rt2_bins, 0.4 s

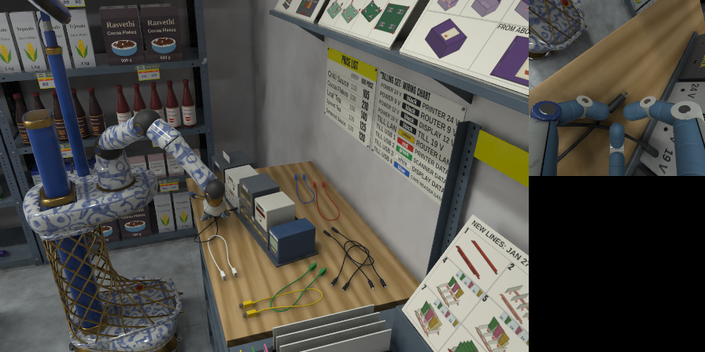R 395 -285 874, 15 60 -79, 93 19 32, 19, tips 0 -18 132, 15 8 131, -14 8 131. Base. Camera -1 -1678 1790, 36 81 -46, 91 -41 -2

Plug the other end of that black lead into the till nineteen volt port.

0 127 128 115 131 128 130 218 128 128 129 129 128 129 126 129 130 128 128 128
